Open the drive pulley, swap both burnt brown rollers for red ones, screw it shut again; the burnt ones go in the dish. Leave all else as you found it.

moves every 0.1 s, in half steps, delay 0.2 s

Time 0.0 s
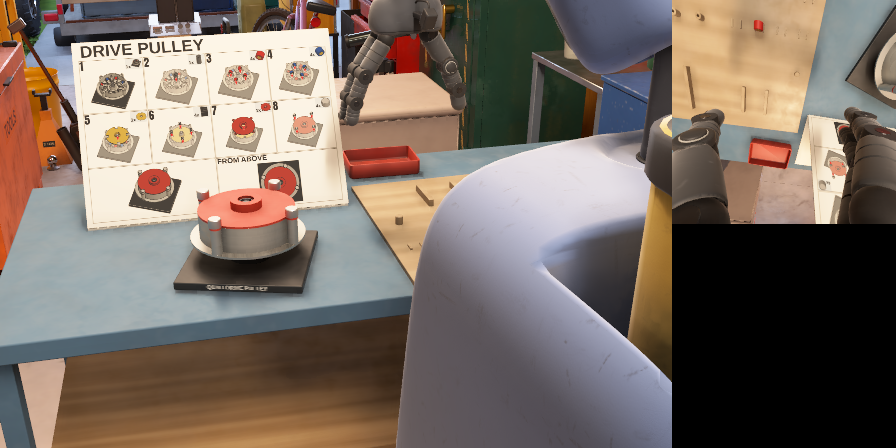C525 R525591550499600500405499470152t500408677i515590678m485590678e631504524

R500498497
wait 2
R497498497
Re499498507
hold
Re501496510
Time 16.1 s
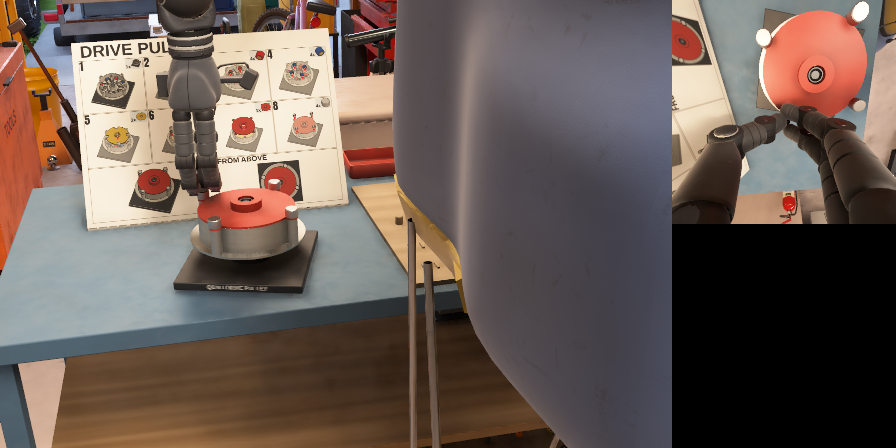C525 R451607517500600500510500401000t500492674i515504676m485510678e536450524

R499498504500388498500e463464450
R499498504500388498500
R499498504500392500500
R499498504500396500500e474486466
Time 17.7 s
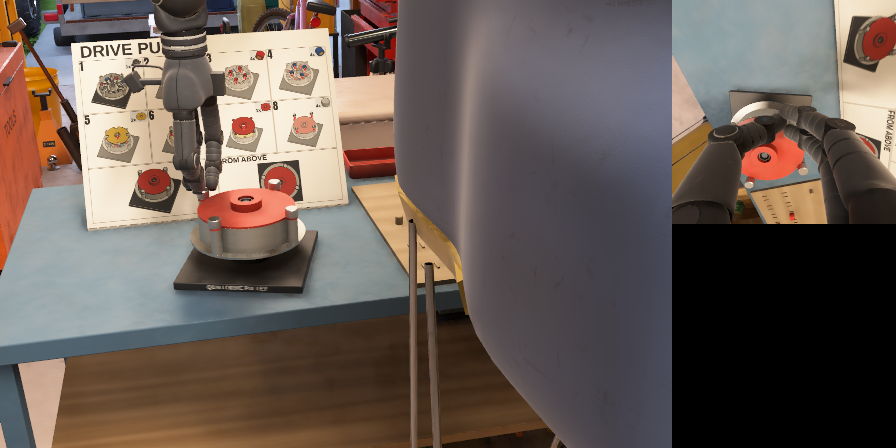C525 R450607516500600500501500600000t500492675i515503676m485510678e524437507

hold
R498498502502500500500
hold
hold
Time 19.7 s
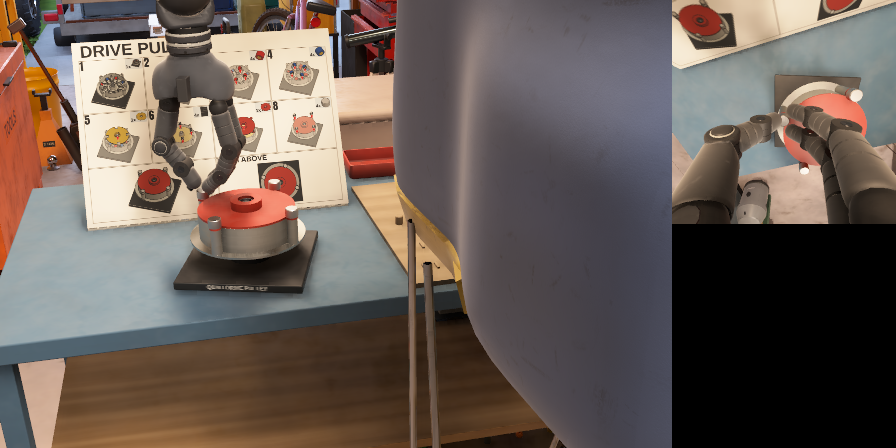C525 R451606518500600500597500477005t500486677i515513678m485513678e544467535

R503498495500588498500e505528507
R501498494500586498500e498520502
R501498494502592500500
R500500492502600500500
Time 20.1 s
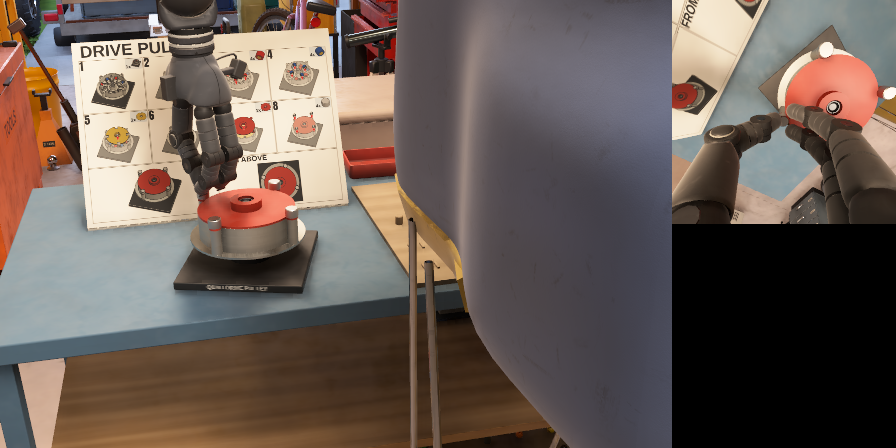C525 R452606517500600500561500421005t500486677i515513678m485513678e548475538

R501500494500602500500e507544507
R499498494500602500500
R500498492502602500500
R498498491502602498500
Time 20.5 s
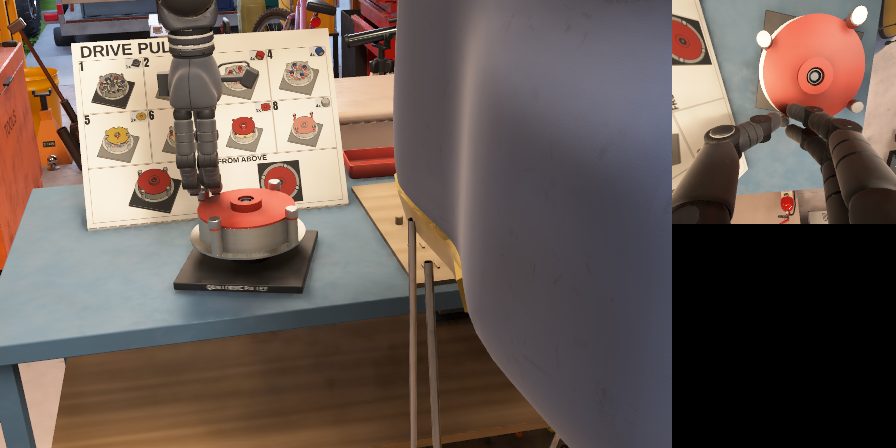C525 R452607517500600500493500400005t500486677i515513678m485513678e550483540

R497498493500602498500
R495498495500602500500e502540502
R497500495502602500500
R497498495502602500500
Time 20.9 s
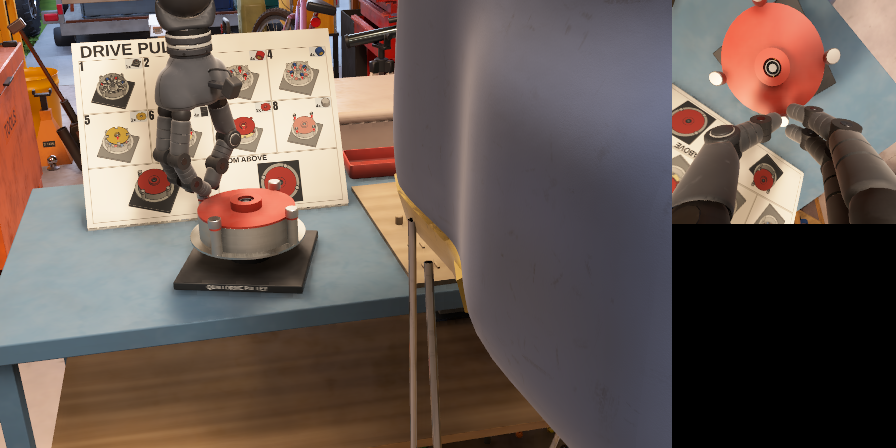C525 R451606516500600500426500433005t500486677i515513678m485513678e551492541

R496498497502602500500
R494500499500602500500e498532498
R495500497500602500500
R496500499502600498500e493504494
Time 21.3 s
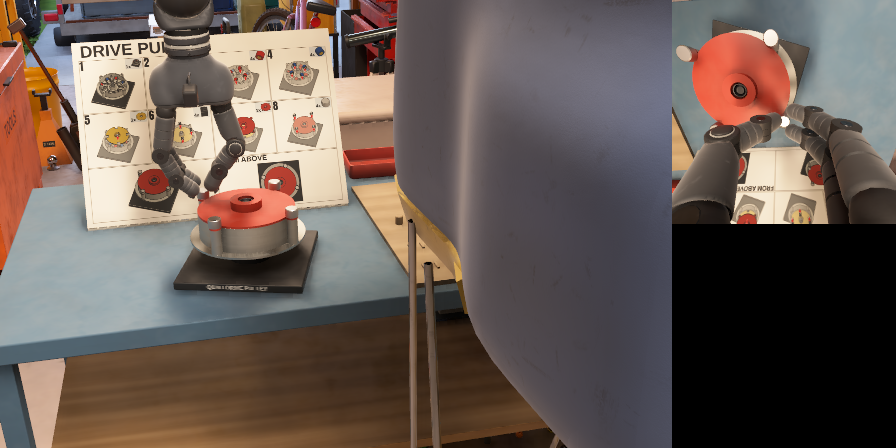C525 R451606515500600500400500501005t500486677i515513678m485513678e552500541

R496502499502594498500e493492496
R496500501502586500500
R498502498500556500500
R500496500500522500500
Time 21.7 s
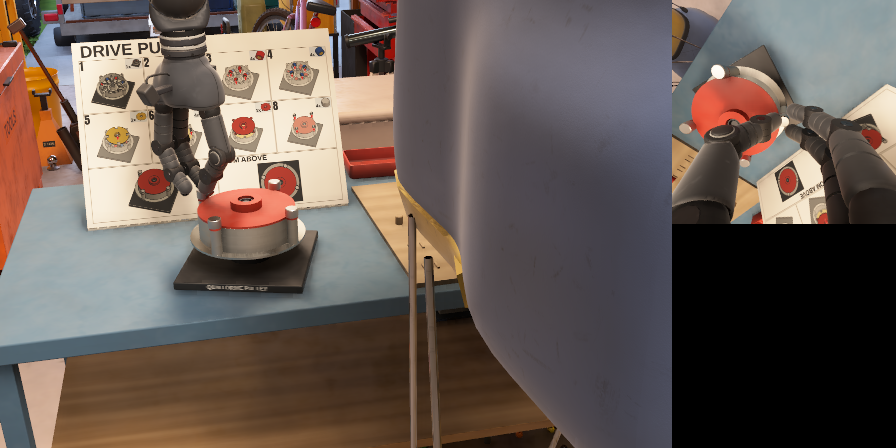C525 R450607516500600500425500567005t500486677i515513678m485513678e551501541

hold
hold
Ri500497500m500496500e498486500
R498498498500494500500i500495500m500495500e494474499
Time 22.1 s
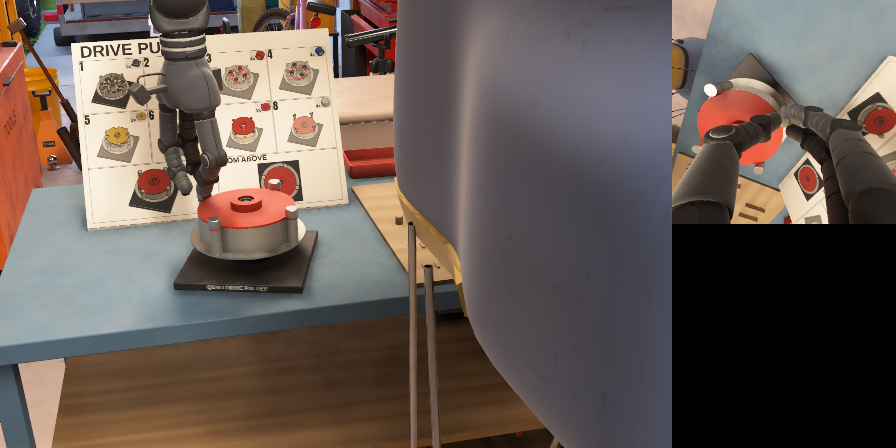C525 R450607516500600500438500579005t500486677i515513678m485513678e551503541

R499498496500482500500m500500499e496468497
R501498496500464500500t500504499i500499499m500498499e500486500
R501498494500436502500t500506498i500499499m500496498
R505502495500412500500t500506498i500498499m500495499
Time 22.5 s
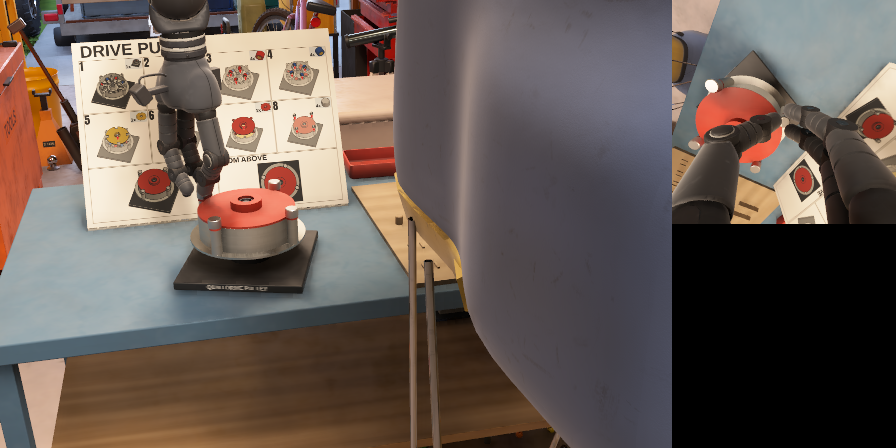C525 R449607516500600500431500573002t500486677i515508678m485511678e550498540

R505498497500402500500t500503499
R503500495498400500500t500503499e496466499
R505500497498398500500i500499499m500495498
R505500497498398500500t500504498i500499499
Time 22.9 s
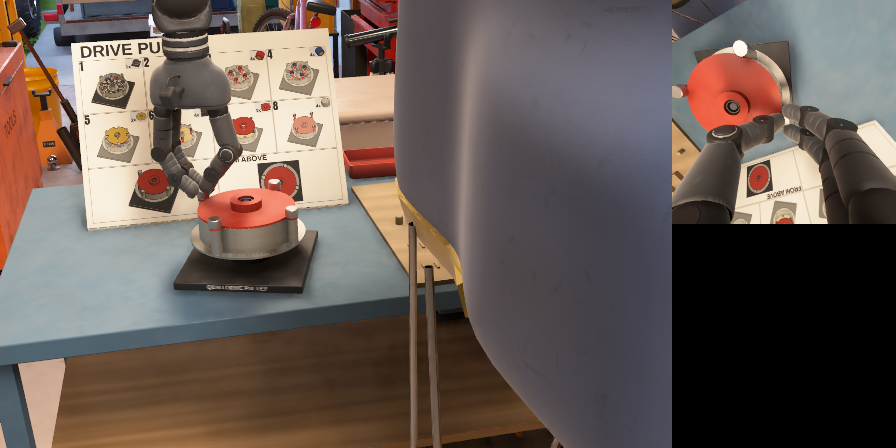C525 R450607515500600501402500518000t500490675i515507677m485511678e550494541

R505500497500398500500t500504498i500498499m500494497e493464494
R502500498500398500500t500505498m500493497
R502500498498398500500t500505498i500498499
R504500499498398500500t500505498i500497499m500493497e488460489
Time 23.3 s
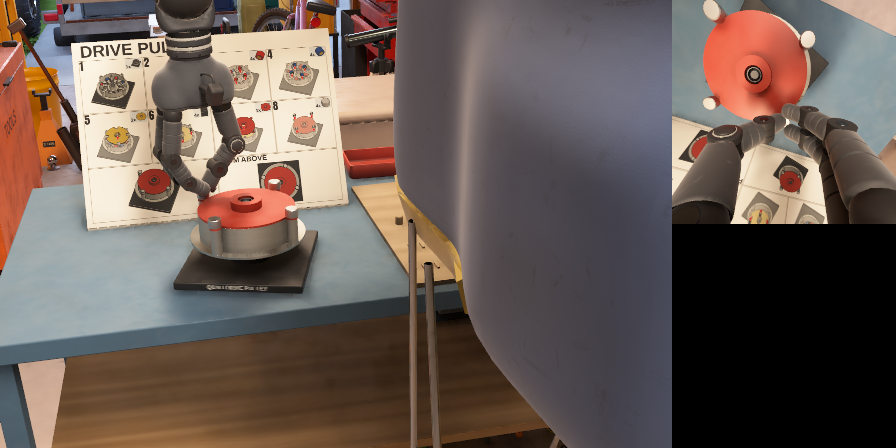C525 R451607516500600501411500454000t500491675i515506676m485511678e549485540

R502500500500398500500t500506498m500492497
R502500500500398500500t500507497i500496498
R502500500498398500500m500491496e485460485
R500500500498396498500t500508496i500496498m500490496
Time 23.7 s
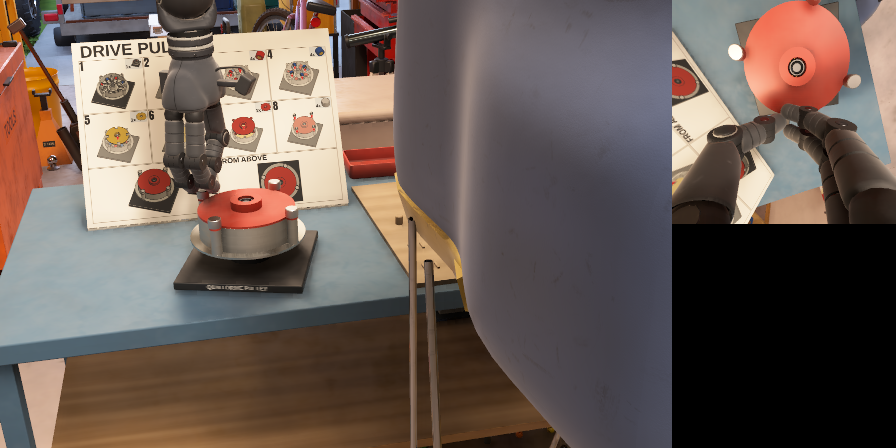C525 R452607516500600501476501403000t500492674i515505676m485510678e547476538

R500500502500394498500t500509496i500496498
R498500502500394500500t500510496i500495498m500489496e480456478
R498500502498394500500m500489495
R498500500498394500500
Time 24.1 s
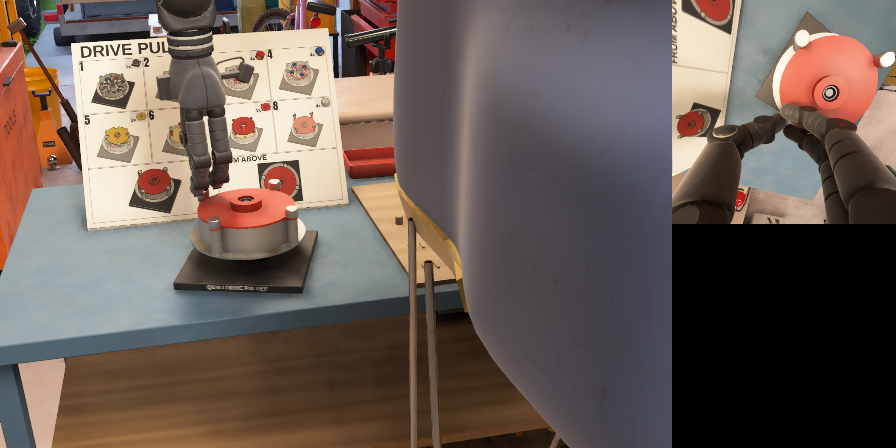C525 R452607517500600501550501414000t500492674i515504675m485510678e544466534

R496500499500394500500e472458468
R496500497500392500500
R496500497500390498500
R496500497500388498500e460458453
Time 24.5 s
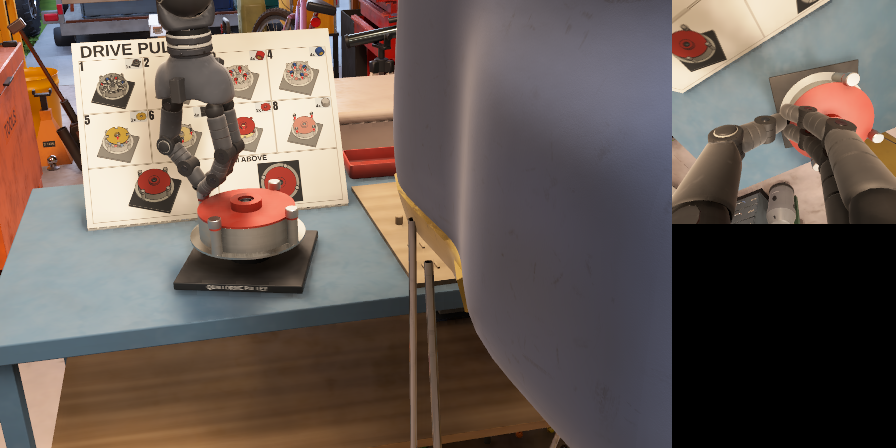C525 R451607518500600500597500474000t500492674i515504675m485510678e539456528

R496500497500388500500
R497500495500390500500
R497500495500390500500e461466449
R497500495500392500500
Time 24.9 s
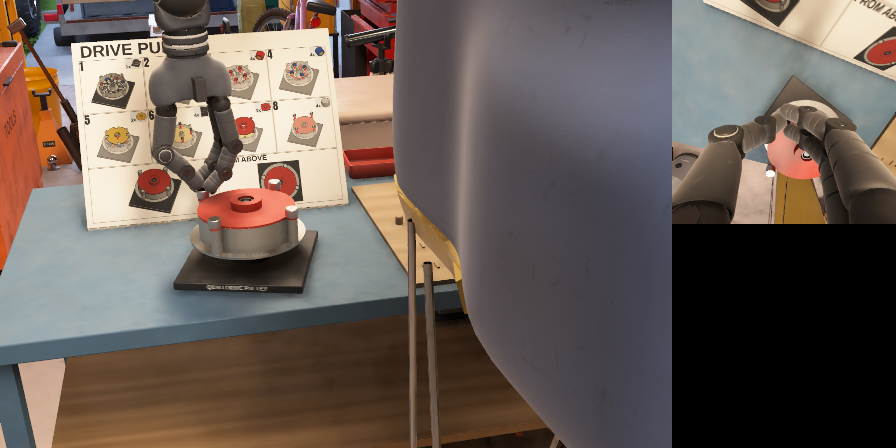C525 R450607517500600500585500553000t500492674i515504675m485510678e532446519

R497500493500398500500
R499500494500402500500e479490473
R499500494500402500500e491502492
R499500494498402500500e498506502
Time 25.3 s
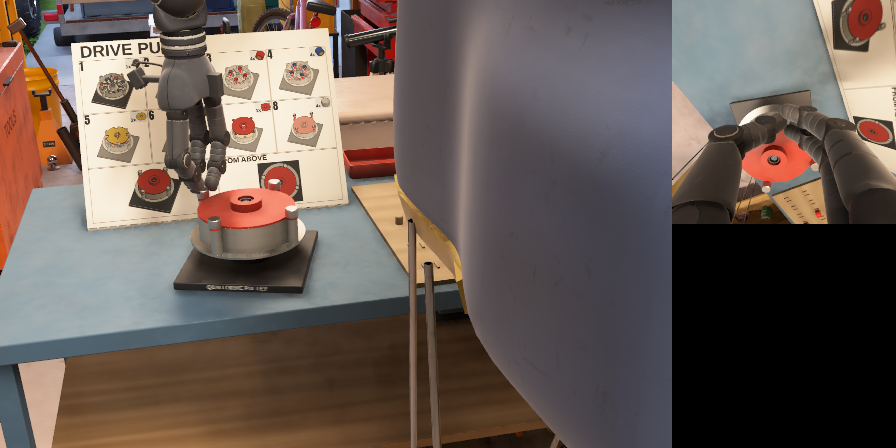C525 R449607516500600500523500597000t500493674i515504675m485511678e524438508

R499500496498424500500e497508504
R499500496500462500500
hold
R498500498
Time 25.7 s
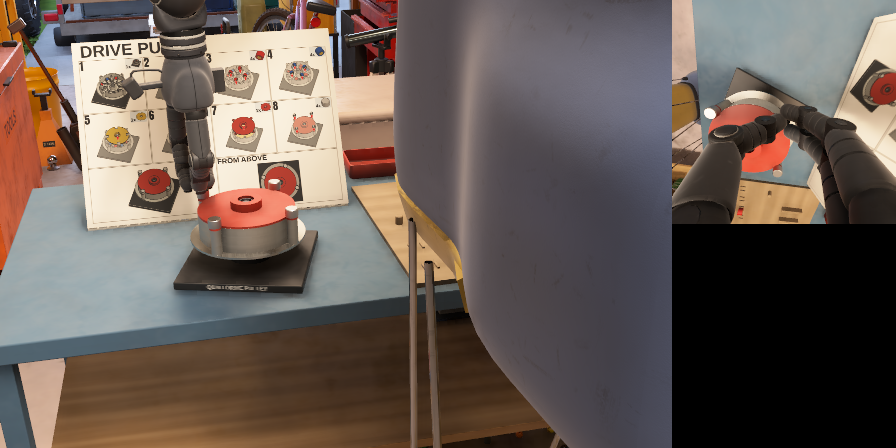C525 R449607516500600500464500593000t500492675i515504675m485510678e524437507

hold
Rt500507496i500497498m500490495e504512511
R498498498500504500500t500502499i500501501m500495498e511516518
R498498498500518500500t500496501i500507502m500500499e522526535
R498496498502538500500t500494502i500508502m500502500e535544558
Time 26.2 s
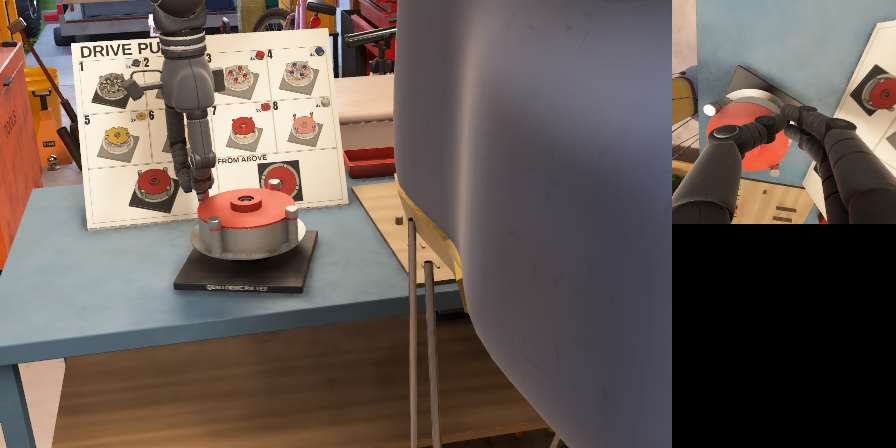C525 R449607516500600500462500593000t500492674i515504675m485510678e524437507

R500496500502564502500t500493503m500502500e541556568
R502498502500590502500t500495502i500503501m500502500
R502498502500606500500t500498500
R502496500502610500500
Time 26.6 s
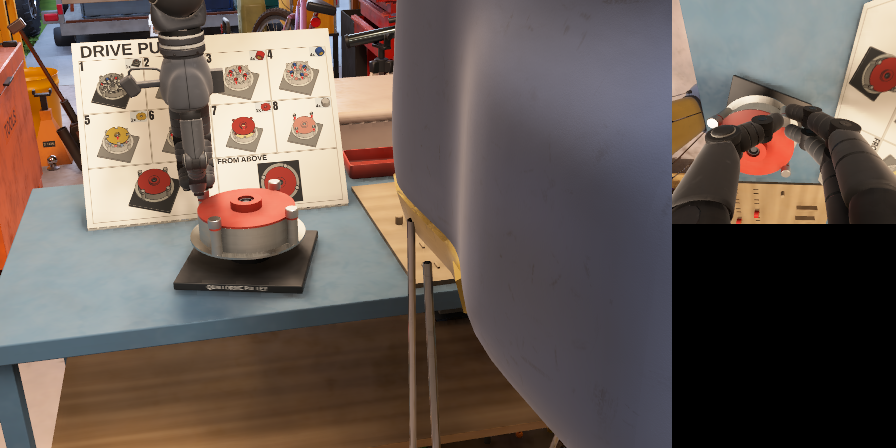C525 R449607516500600500487500599002t500487676i515511677m485512678e530444517

R502498500502610500500
R504498501502610500500
R504500501500608500500
R504498499500606500500
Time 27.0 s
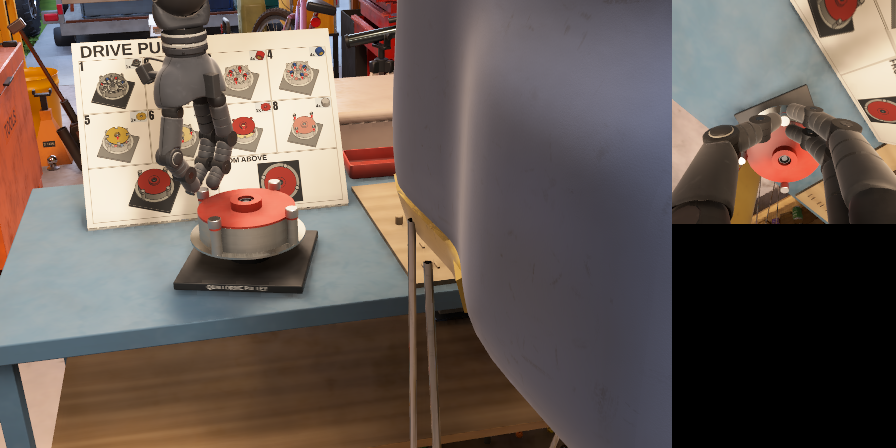C525 R449606517500600500562500579005t500485676i515513678m485513678e538455527

R504498499500606498500
R504498499502606498500e514546519
R505500497502604498500
R504498493502600500500
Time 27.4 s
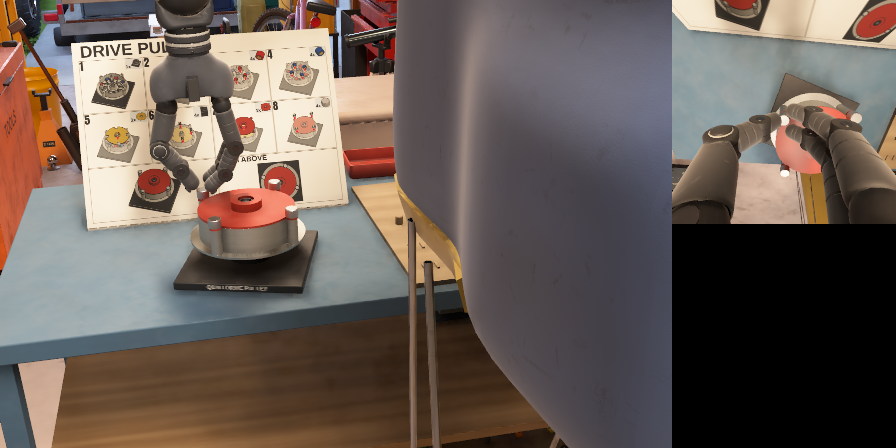C525 R450606518500600500599500511005t500485676i515513678m485513678e544466534

R503498495502594500500e510538512
R503498496500588500500e507524507
R503500495500590500500
R504500493500594498500
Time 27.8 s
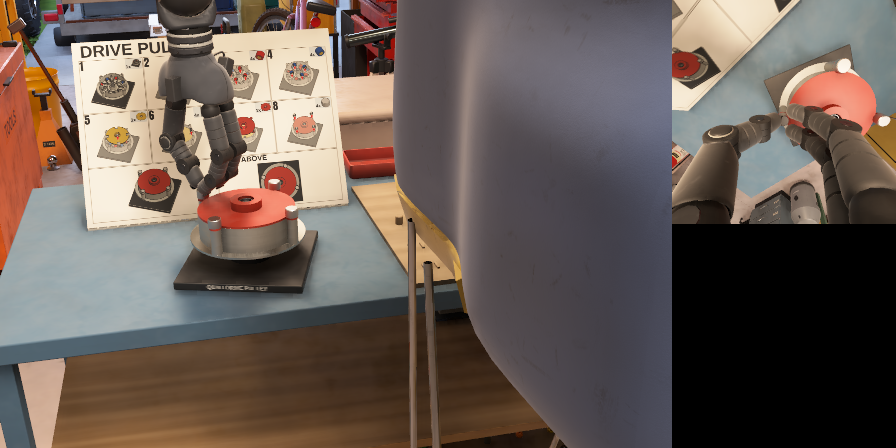C525 R451606517500600500581500441005t500485676i515513678m485513678e547474538

R502498492502598498500e505544507
R499498494502600500500e509538508
R499498494502600500500
R500498492500600500500
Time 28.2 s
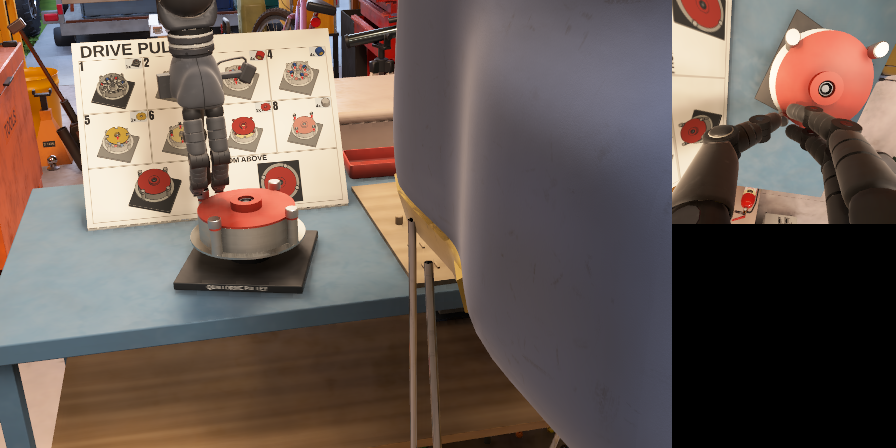C525 R452606517500600500525500403005t500485676i515513678m485513678e549482540

R497498493500600500500
R497500493500600500500
R497498495502600498500e496538499
R497498495502600498500
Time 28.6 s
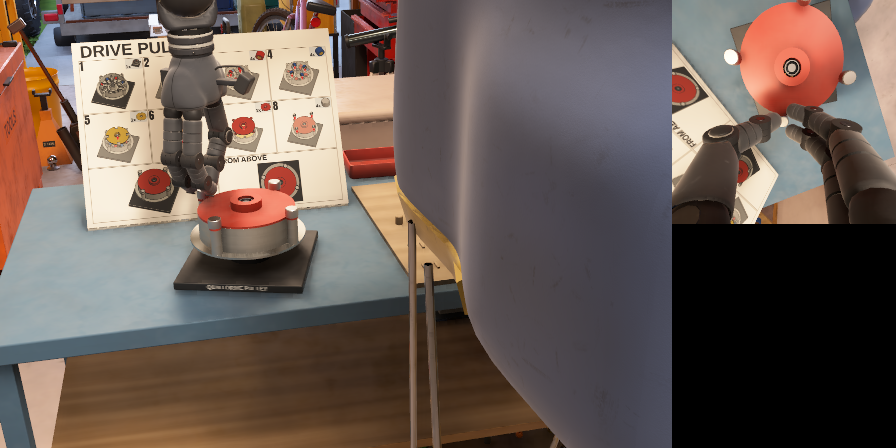C525 R452606516500600500453500412005t500485676i515513678m485513678e552490541

R495498495502600500500e498532498
R495498495500600500500
R495498497500598500500
R496504497502594500500e498526500
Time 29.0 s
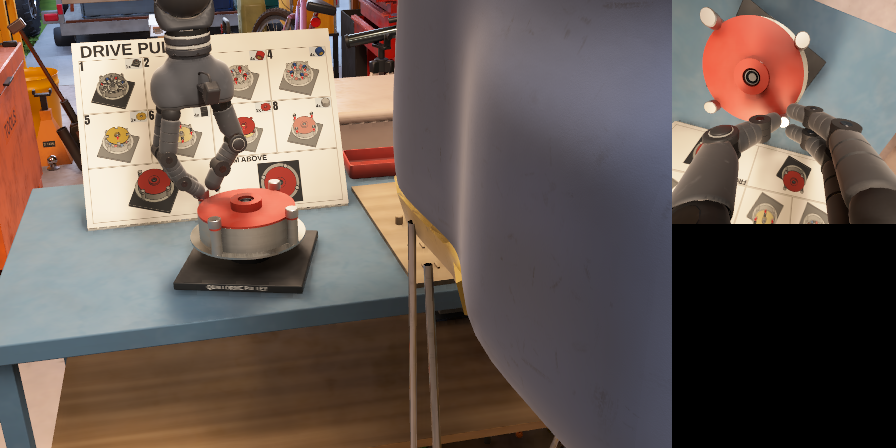C525 R451606515500600500406500467005t500485676i515513678m485513678e552498541

R496498501502590500500e492492498
R496498499502592500500e494490499
R496496501502596500500
R498504498500582500500
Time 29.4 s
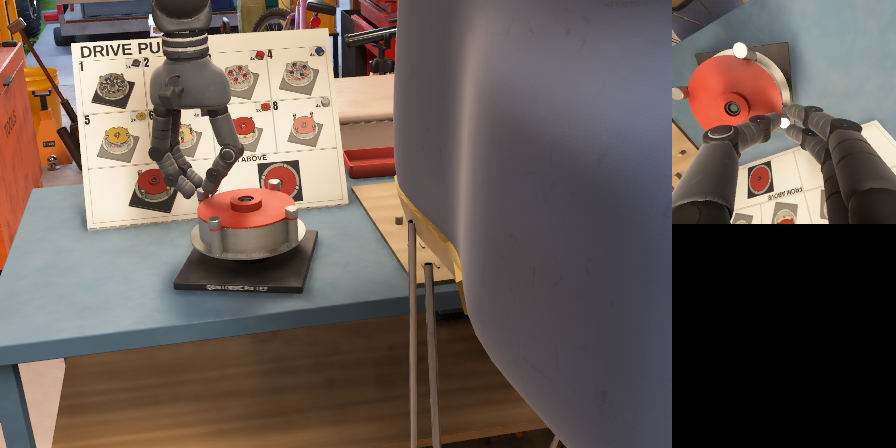C525 R450607515500600500404500527005t500485676i515513678m485513678e551501541

R498496500500544500500m500499500
hold
hold
hold
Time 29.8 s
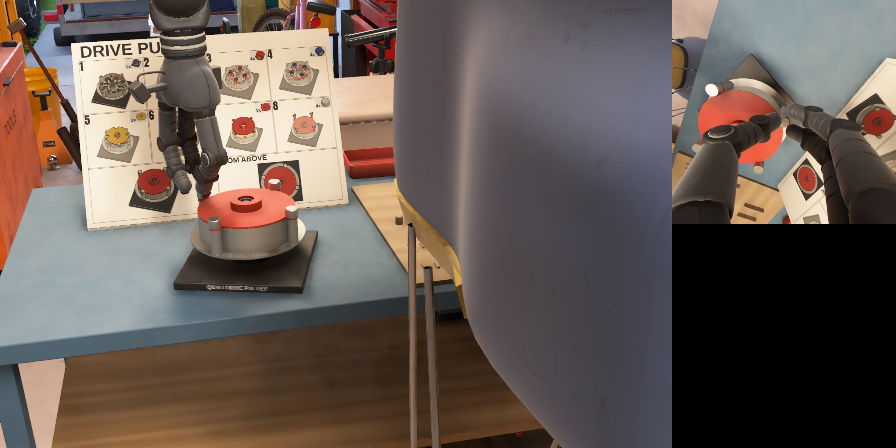C525 R449607516500600500438500579005t500485676i515513678m485513678e551504541

R500500498500498500500t500504500i500495500m500495500e496494499
R500500498500494500500e494482499
R500500498500482500500t500504500i500495500m500501500e496466499
R501500496500464500500t500502499i500499499m500498499e500482500
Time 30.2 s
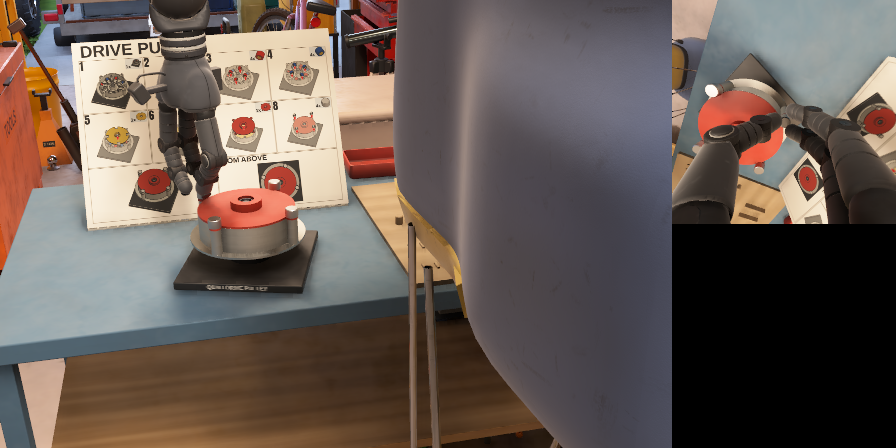C525 R449607516500600500438500578002t500487676i515510678m485512678e551503541

R501500496500436500500t500503498i500499498m500496498
R503500496498412500500t500505498i500498498m500494498
R503498496498402500500
R505498495500400500500i500498500
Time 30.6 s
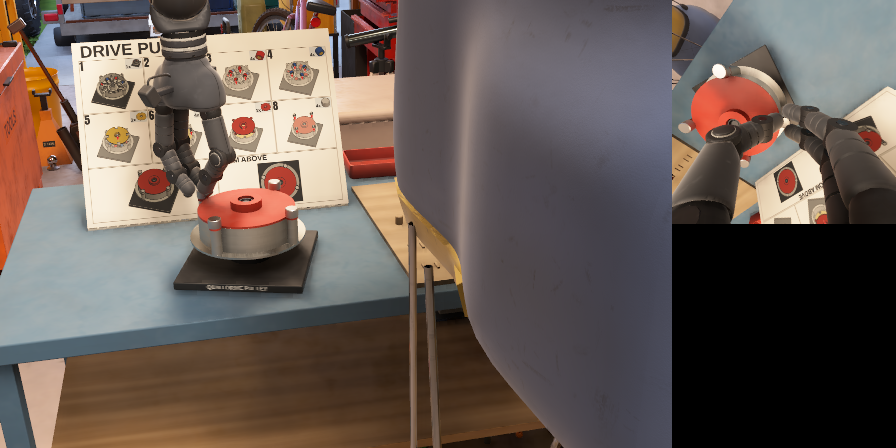C525 R450607516500600501414500552000t500488676i515507677m485511678e551498541

R505500497500398500500t500504498i500498500m500494498e498466500
R505500497498398500500
R505500497498398500500t500505498i500497499m500493498
R502500498498398500500e493460494
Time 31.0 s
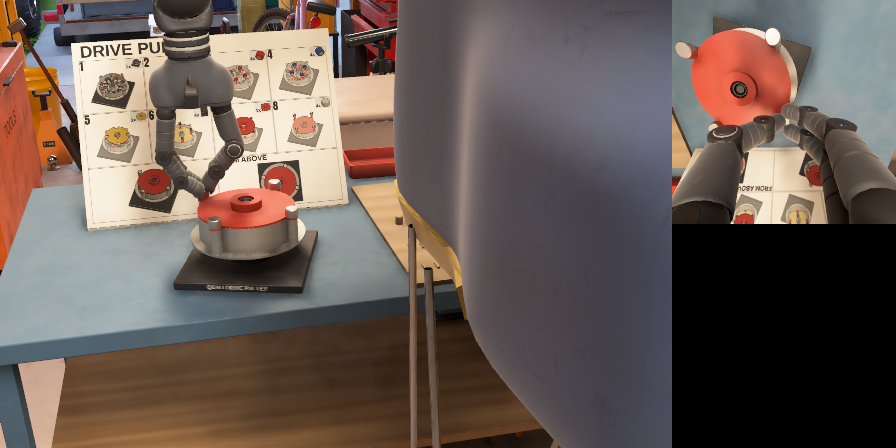C525 R451607515500600501401500490000t500491675i515506677m485511678e550491541

R502500498498398500500t500505498i500497499m500492497
R502500498500398500500t500506498i500496499m500492497
R504502501500398500500t500507497i500496498
R504502501498398500500i500496498m500491496e486458487
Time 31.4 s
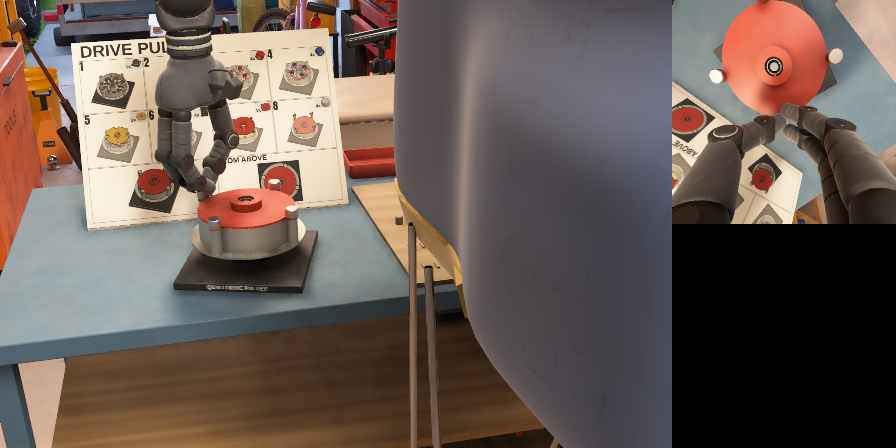C525 R451607516500600500442500419000t500492675i515505676m485510678e549482539

R502502500498400500500t500508497i500495498
R500502500500400500500t500509496i500495498m500490496
R500502502500398500500
R498502502498396498500t500510495i500494497m500489495e476458477
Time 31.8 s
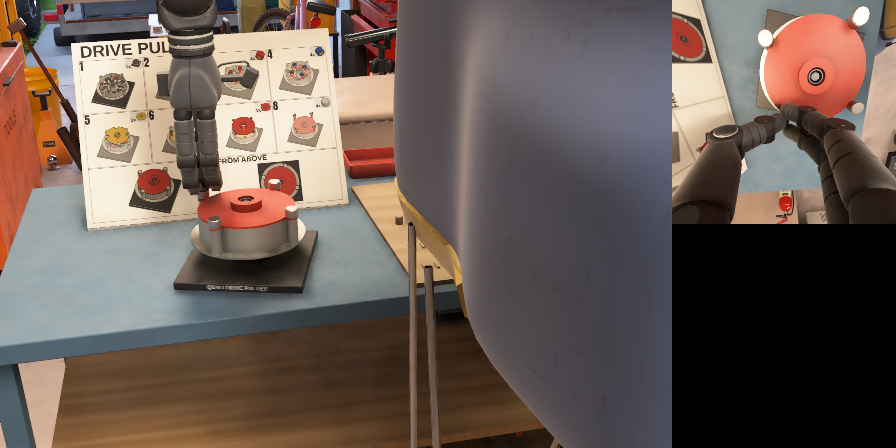C525 R452607517500600500512500401000t500492675i515504676m485509678e547473537

R498502502498394498500
R496502499500394500500
R496502499500394500500e475456471
R496502499500394500500
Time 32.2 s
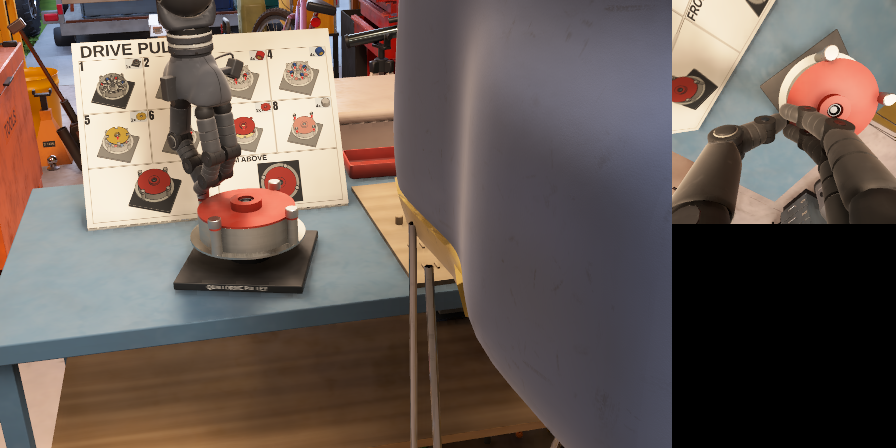C525 R451607517500600500578500438000t500492675i515503676m485510678e543463533

R495500497500394498500
R495500497500392500500
R495500495500390500500e464458456
R497500495500390500500
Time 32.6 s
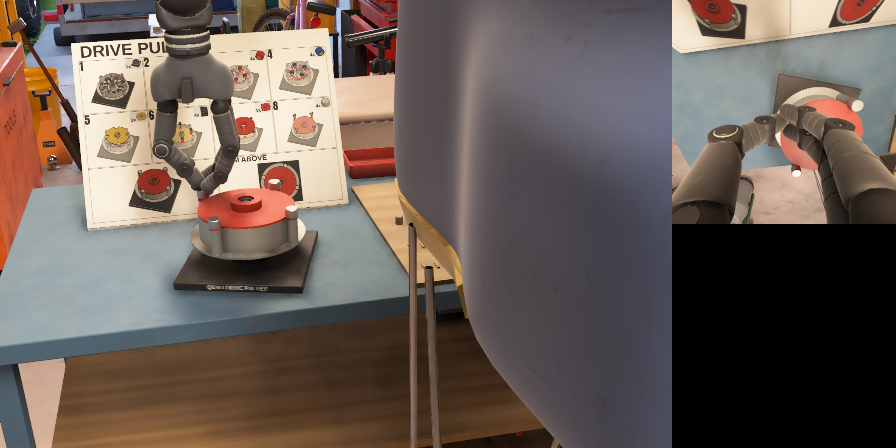C525 R450607518500600500599500511000t500492674i515503676m485510678e537454526

R495500493500388500500
R497500493500388500500
R497500493500390500500e460466445
R497500493500392500500
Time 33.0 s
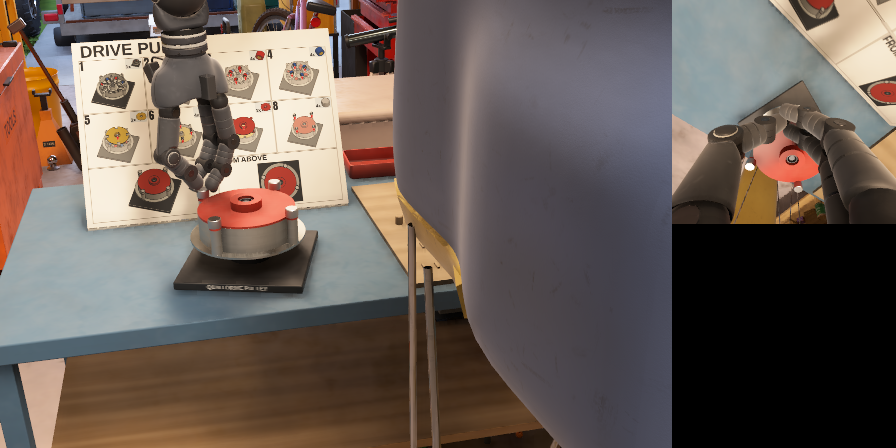C525 R450607517500600500560500580000t500492674i515503676m485510678e530444516

R499500494498394500500e479488471
R499500494498400500500e495504497
R501500494500428500500e499508504
R501500496500466500500
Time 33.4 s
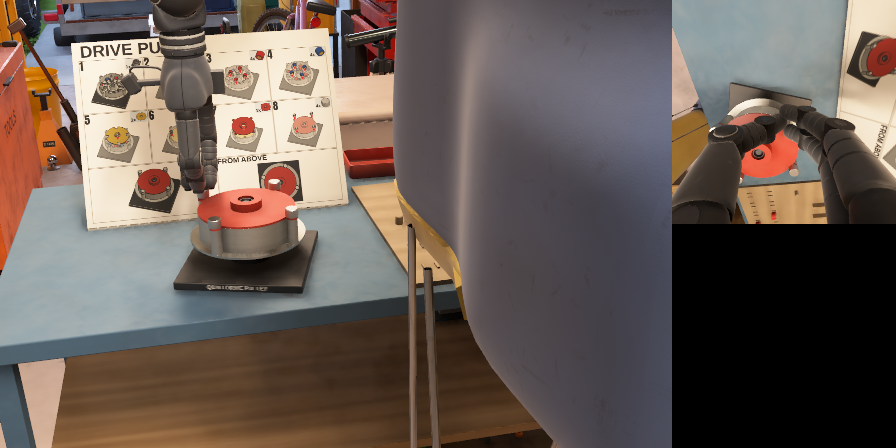C525 R449607516500600500486500599000t500492674i515503676m485510678e524437506

hold
hold
R498500498500504502500t500509496i500495498e505512513
R498498498500508502500t500505498i500499499m500492497e513518525
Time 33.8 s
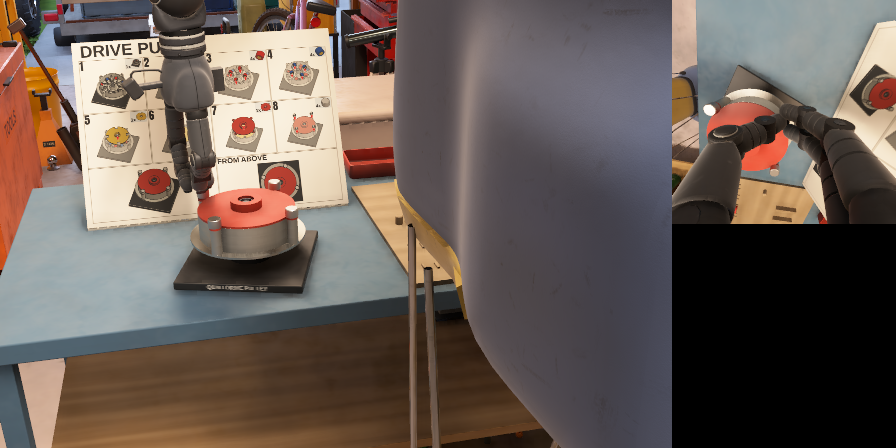C525 R449607516501600500462500593000t500492674i515503676m485510678e524437506

R498498498500528500500t500498501i500505501m500499499e529536549
R498498498500550500500t500494502i500509502m500503500e541554568
R500498500502578500500t500493502
R502498502502600500500t500493502m500503500
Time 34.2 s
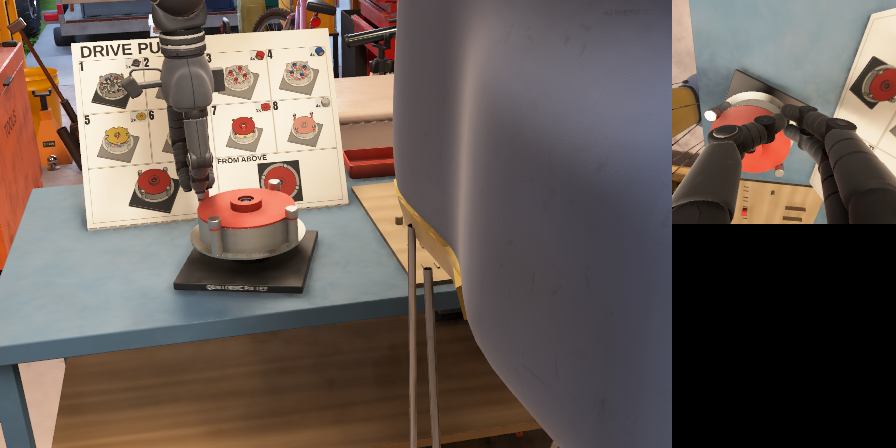C525 R449607516500600500475500597000t500492675i515506676m485510678e527440511

R502496502502610500500m500501500
R502498500500610500500
R504498501502610500500t500501500
R504498501502610500500
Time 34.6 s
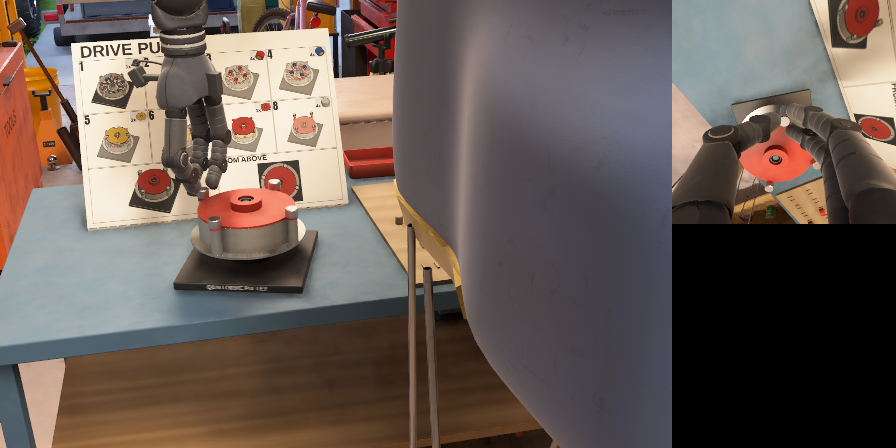C525 R449606517500600500545500589006t500484677i515512678m485513678e534450522

R504498501502608500500
R506500499500606500500
R505500497500606500500
R504498499502606498500
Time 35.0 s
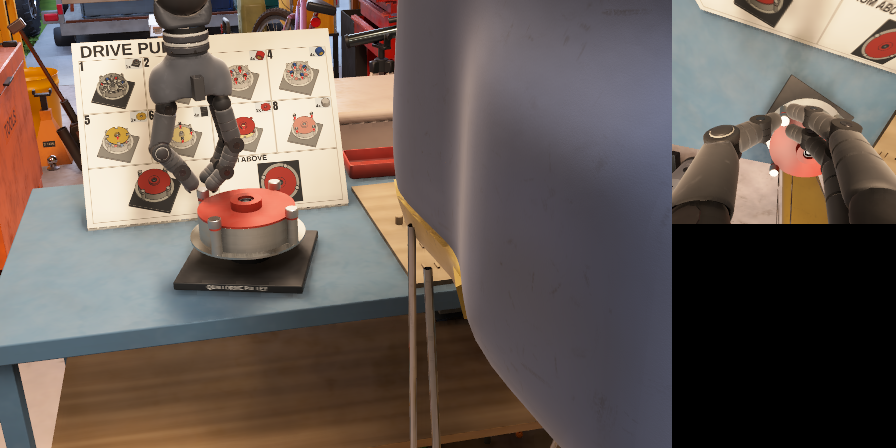C525 R450606517500600500595500530005t500485677i515512678m485513678e541461531

R505498497502604498500e513546517
R505498495502598500500
R503498495502590500500e508530510
R501498494500586500500e501522504
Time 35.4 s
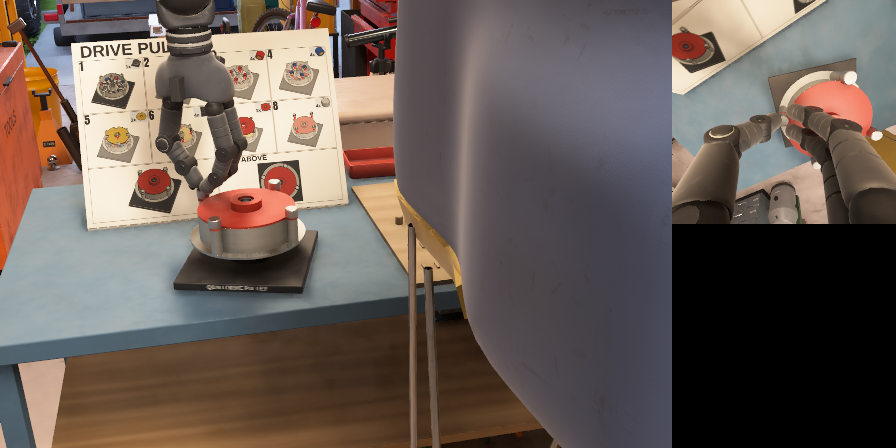C525 R451606518500600500589500455005t500486677i515512678m485513678e546472536

R501500494500592500500
R501500494500598500500
R501498494502600498500
R502498492502600498500e507542507
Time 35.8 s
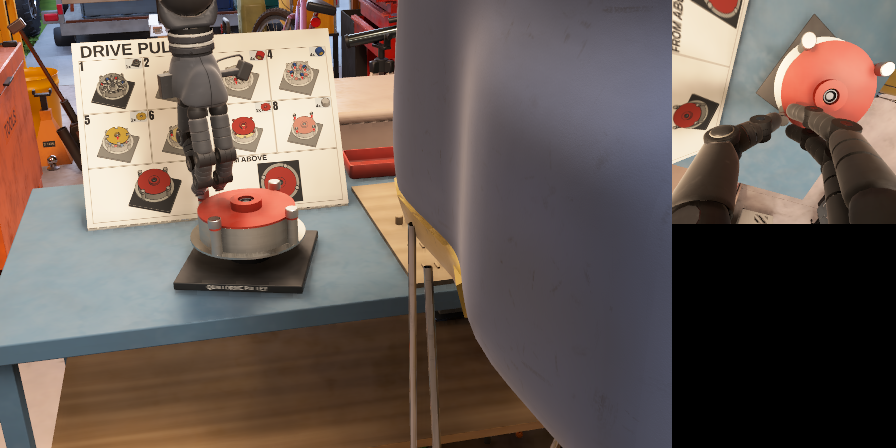C525 R452606517500600500542500409005t500485677i515512678m485513678e549478539

R500498492502598500500e505540505
R498498491500598500500e505540505
R497498493500600500500
R497500493500600500500
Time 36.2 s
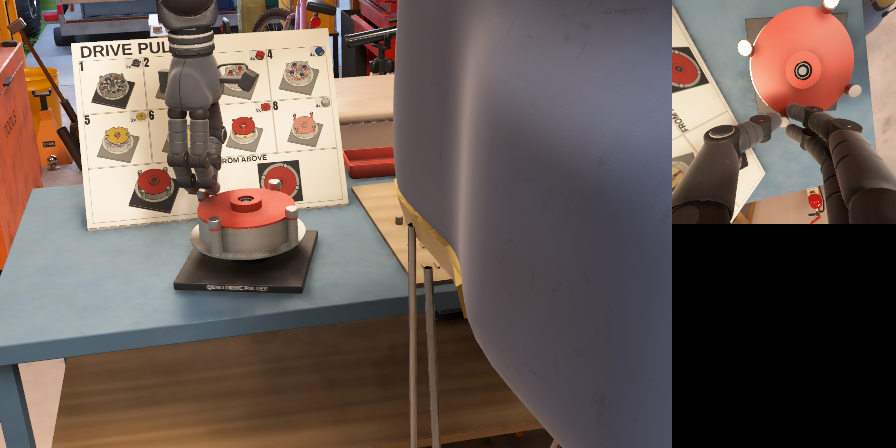C525 R452606516500600501470500405005t500486677i515512678m485513678e551487541

R497500495502600500500
R495498497502600498500e498532498
R495498497500600498500
R495498495500600500500
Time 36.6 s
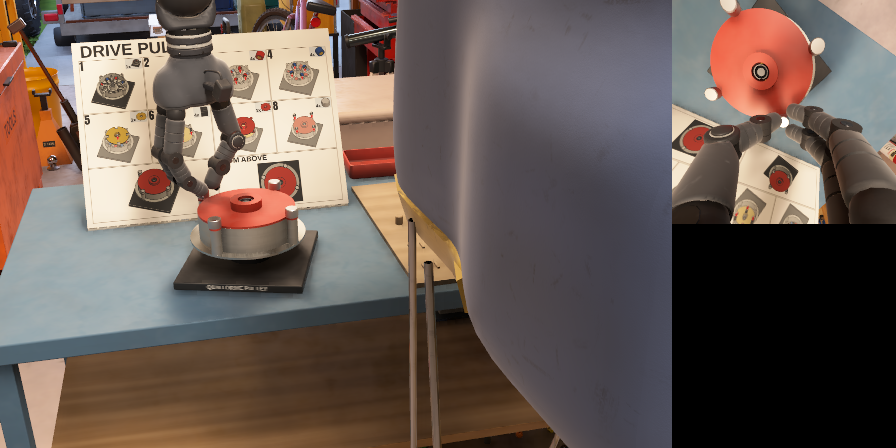C525 R451606515500600500419500442005t500486677i515512678m485513678e552495542

R496496497502596500500
R496502497502592500500e493500496
R496500499502592500500e493488496
R496498501502594500500
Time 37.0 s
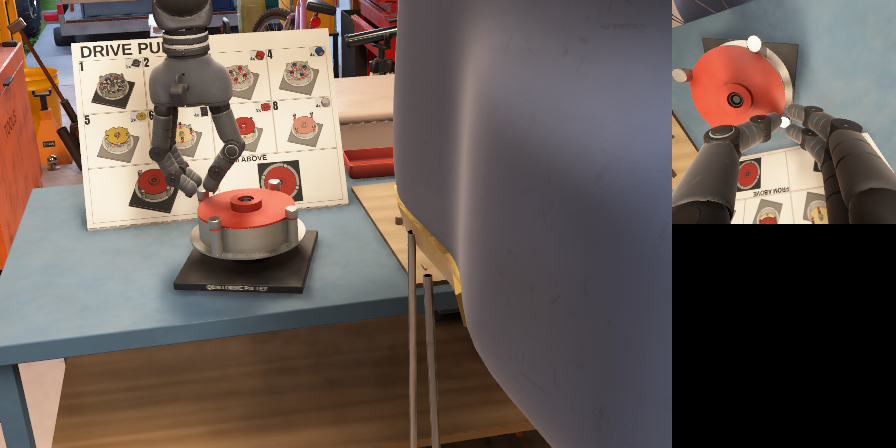C525 R450606515500600500402500519005t500486677i515512678m485513678e552502541

R498504500500594500500e498530498
R498500500500562500500
R498498498500524500500
hold
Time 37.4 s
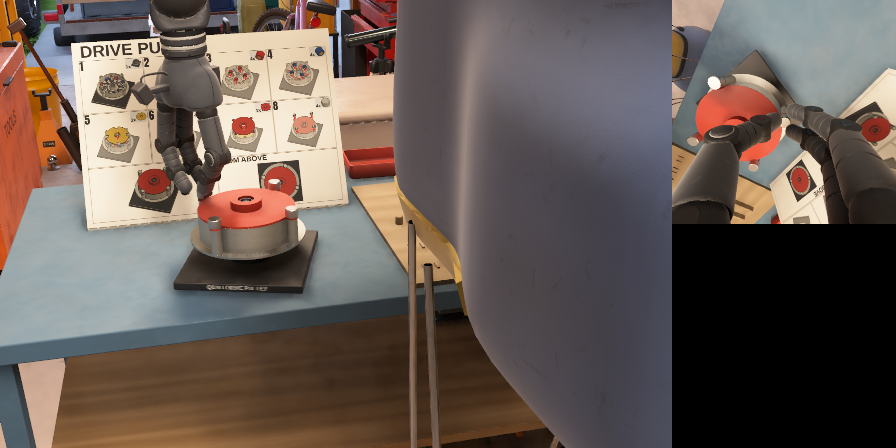C525 R450607516500600500435500576005t500486677i515512678m485513678e551503541

hold
Rt500503500i500497500e496492499
R500500498500494500500t500505500i500496500e496478501
R500500498500480500500t500505500i500496500e496466499
